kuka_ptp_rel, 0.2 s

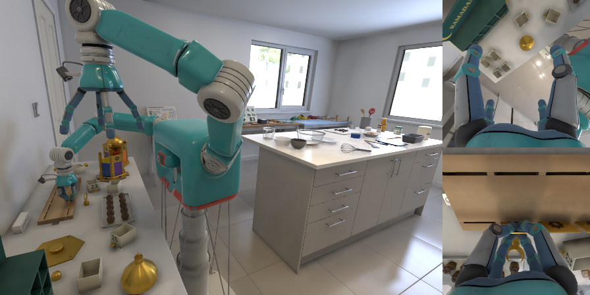R joints 86 62 -99 93 -83 65 7, 493 -305 46, -1 0 -100, -78 -62 1, 3, tips 0 -7 123, 8 0 123, 0 9 123, -9 0 123. L joints 137 77 -95 88 -50 113 -47, 378 317 483, 0 0 -100, 0 -100 0, 126, tips 0 73 123, 73 0 123, 0 -73 123, -73 0 123. Torso joints 419. Base. Camera 433 845 577, -54 -80 -27, -83 55 4

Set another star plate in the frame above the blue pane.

R: PTP_REL {A1 0.26, A2 0.30, A3 0.10, A4 0.37, A5 0.11, A6 0.26, A7 0.09}
R: GRIP(0.4)
R: SET_thumb({thumb_x 0.0, thumb_y 8.9, thumb_z -7.3})
R: SET_index({index_x -12.7, index_y 0.0, index_z -12.0})
R: SET_middle({middle_x 0.0, middle_y -12.2, middle_z -12.1})
R: SET_ring({ring_x 12.3, ring_y 0.0, ring_z -12.1})
